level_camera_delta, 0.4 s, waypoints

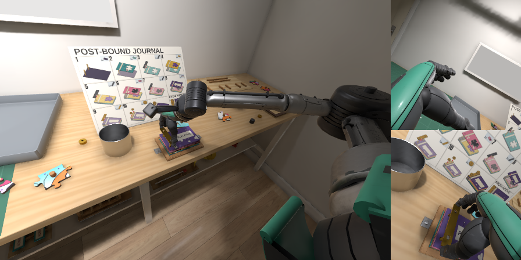R -39 370 393, -1 100 -3, -49 2 87, 87, tips 15 2 125, 21 102 125, 4 107 124, -13 102 121, -27 96 106. L -470 154 -114, 17 14 98, 89 41 -21, 96, tips 15 12 123, 21 -106 124, 4 -106 125, -13 -107 122, -28 -104 102. Base. Head -37 29. Camera 440, 10 64 76, 99 -15 0

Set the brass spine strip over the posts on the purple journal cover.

R500507500499500501485t500513501i499488502m500500500r500500500l500502499 L500500500 B500500500
